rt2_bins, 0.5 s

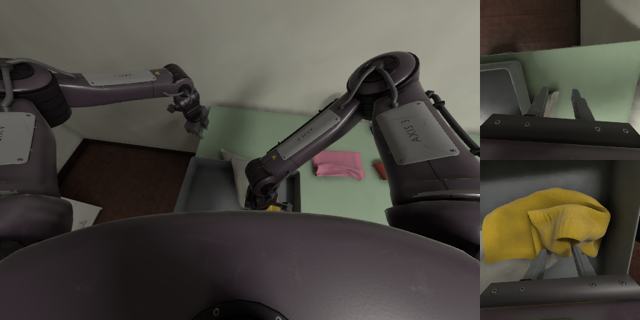R 243 -61 95, 0 0 -100, -99 15 0, 45. L 570 168 160, 13 -5 -99, 94 -32 14, 40. Base. Head 0 62. Camera 121 1 741, 47 0 -89, 0 -100 0

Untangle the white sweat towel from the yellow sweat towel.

0 134 122 169 128 128 128 150 126 119 123 131 137 121 162 128 128 128 128 128
